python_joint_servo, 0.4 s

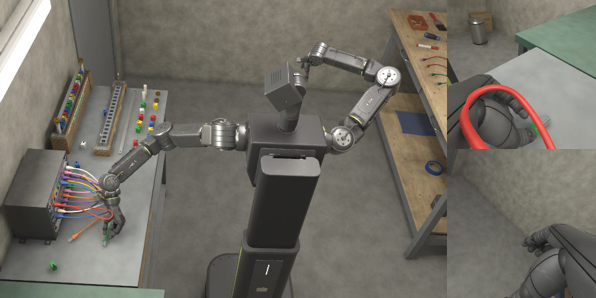R joints 127 44 -112 108 82 -69 65, 545 -159 353, 0 0 -100, 100 0 0, 81, tips 13 -10 103, 18 89 104, 3 90 105, -11 90 102, -24 88 86. L joints 48 43 130 82 -104 -59 138, -118 638 31, -50 43 -75, 46 87 20, 7, tips 12 -25 104, 13 -53 106, 5 -37 62, -8 -35 54, -18 -33 48. Torso joints 812. Base. Camera -1159 343 1588, 70 -7 -71, -2 -100 8
right.servo_j([2.209, 0.773, -1.963, 1.883, 1.437, -1.196, 1.138])
right.gripper.move(0.081)
right.move_thumb(0.013, -0.010, 0.103)
right.move_index(0.018, 0.089, 0.104)
right.move_middle(0.003, 0.090, 0.105)
right.move_ring(-0.011, 0.090, 0.102)
right.move_little(-0.024, 0.088, 0.086)
left.servo_j([0.839, 0.744, 2.270, 1.428, -1.818, -1.022, 2.405])
left.gripper.move(0.007)
left.move_thumb(0.012, -0.025, 0.104)
left.move_index(0.013, -0.053, 0.106)
left.move_middle(0.005, -0.037, 0.062)
left.move_ring(-0.008, -0.035, 0.054)
left.move_little(-0.018, -0.033, 0.048)
torso.move(0.812)
base.move(0.000, 0.000, 0.000)

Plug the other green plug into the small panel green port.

left.servo_j([0.817, 0.753, 2.288, 1.402, -1.818, -1.020, 2.416])
left.gripper.move(0.012)
left.move_thumb(0.012, -0.022, 0.104)
left.move_index(0.013, -0.056, 0.106)
left.move_ring(-0.008, -0.034, 0.056)
left.move_little(-0.018, -0.033, 0.049)
